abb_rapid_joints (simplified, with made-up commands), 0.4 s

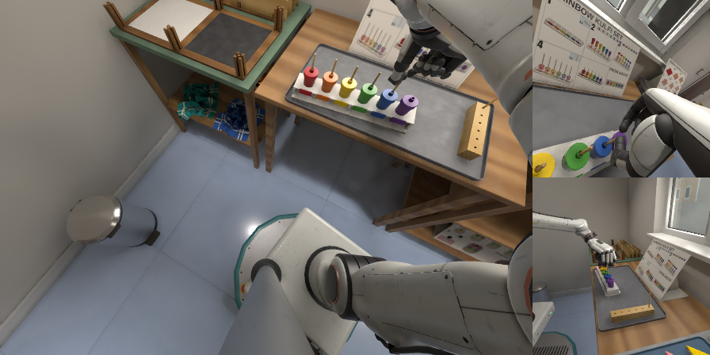R joints -33 -2 105 -64 73 56, 572 177 152, 7 -8 -99, 88 -46 10, 0, tips 24 51 155, 26 82 156, 9 63 96, -14 58 85, -31 57 77. Torso joints 270. Base. Camera -16 193 550, 28 23 -93, 63 -78 0
MoveAbsJ [-33.1,-1.8,105.0,-63.6,73.2,55.8], v10, fine, tool0;
g_MoveTo 0.2;
Set_thumb [24.4,50.7,154.5];
Set_index [25.6,81.7,156.4];
Set_middle [9.4,62.7,95.9];
Set_ring [-14.4,58.3,85.4];
Set_little [-30.6,57.1,77.4];
Set_torso [269.9];
Set_base [0.0,0.0,0.0];

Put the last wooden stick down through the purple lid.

MoveAbsJ [-21.8,-2.1,101.8,-54.2,63.0,41.6], v300, fine, tool0;
g_MoveTo 8.8;
Set_thumb [24.5,45.3,154.5];
Set_index [24.9,87.9,156.4];
Set_middle [9.0,60.8,103.2];
Set_ring [-14.3,58.2,90.9];
Set_little [-30.8,57.1,81.8];
Set_base [-0.1,0.1,0.0];
